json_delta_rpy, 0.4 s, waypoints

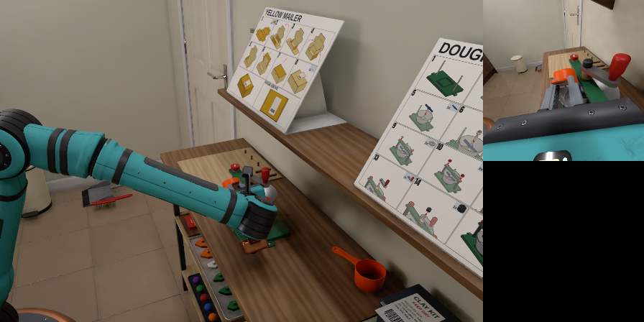R 787 22 160, 3 98 -20, 99 -1 13, 18. Base. Camera 557 -900 722, 23 86 -45, 96 -27 -2

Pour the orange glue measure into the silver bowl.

{"arm": {"rotation": {"roll": 0.0, "pitch": -0.1, "yaw": 0.0}, "grip": 0.00}}
